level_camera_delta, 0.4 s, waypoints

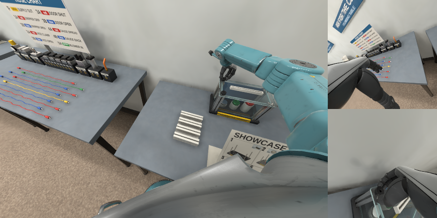R 381 426 582, 0 100 0, 95 0 31, 20, tips 14 30 124, 24 64 125, 7 64 125. L -479 177 142, 0 100 0, 34 0 -94, 96, tips 15 12 123, 21 -106 124, 4 -106 125. Base. Head -20 52. Camera 1390, 0 79 62, 100 0 0

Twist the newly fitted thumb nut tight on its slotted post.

R500500500500531500485t504513496i499494499m499495499 L500500500500500500500 B500500500
